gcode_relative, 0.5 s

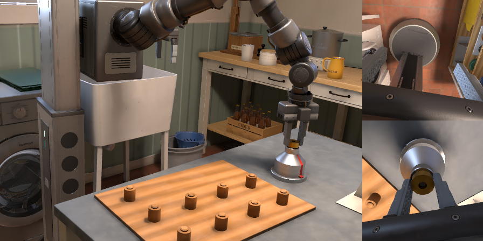R 393 -671 115, 0 0 -100, 95 -30 0, 35. L 316 -17 263, 0 0 -100, 0 -100 0, 110. Base. Camera -537 -1473 536, 52 80 -30, 85 -53 6

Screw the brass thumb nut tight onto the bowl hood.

T1 G91 G1 X-0.4 Y-0.2 Z-0.5 A0.5 B-0.2 C-23.5 S24.5
